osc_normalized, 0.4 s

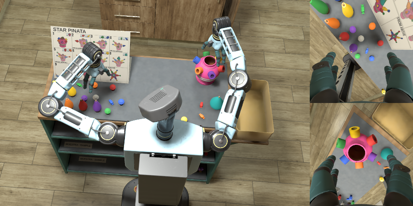R 603 -238 1104, 0 0 -100, -82 -57 0, 112, tips 19 -66 131, 19 66 131, -19 66 131, -19 -66 131. L 404 343 1083, 0 0 -100, 81 -58 0, 112, tips 19 66 131, 19 -66 131, -19 -66 131, -19 66 131. Base. Camera -622 60 2566, 53 -1 -85, 5 -100 4

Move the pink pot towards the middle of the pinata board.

[-0.007, -0.005, 0.004, 0.000, 0.000, 0.000, -1.00, 0.000, 0.000, 0.000, 0.000, 0.000, 0.000, 0.000, 0.000, 0.000, 0.000, 0.000, 0.000, -0.006, -0.007, 0.005, 0.000, 0.000, 0.000, -1.00, 0.000, 0.000, 0.000, 0.000, 0.000, 0.000, 0.000, 0.000, 0.000, 0.000, 0.000, 0.000, 0.089, 0.094, 0.001]
